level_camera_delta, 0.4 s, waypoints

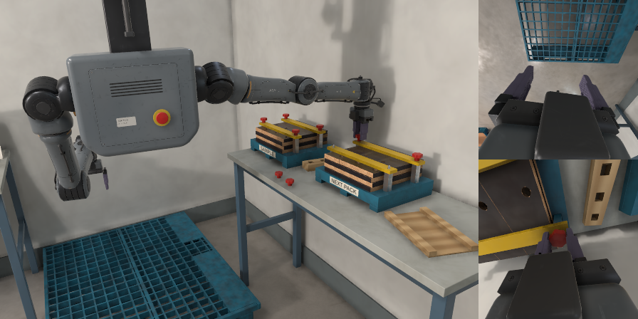R 494 482 1577, 0 100 0, -41 0 91, 32. L -668 653 1538, 0 100 0, 95 0 30, 94. Base. Camera 1501, -2 34 94, 100 5 0

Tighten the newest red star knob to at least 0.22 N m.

R500499500500602500490 L500500500 B499500500
